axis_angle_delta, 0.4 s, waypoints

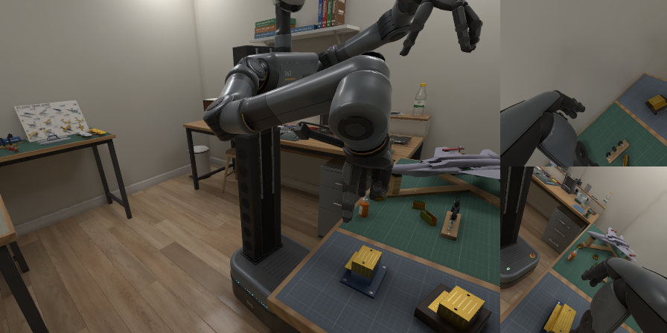R 568 -374 178, -1 -1 -100, -11 99 -1, 93, tips 16 -8 123, 29 102 125, 6 102 124, -13 40 67. L 570 -80 455, 0 0 -100, -100 0 0, 96, tips 17 13 122, 29 -106 123, 6 -107 125, -18 -107 121. Base. Camera 755 -807 428, -71 61 -36, 67 74 -5

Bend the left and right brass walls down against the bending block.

done
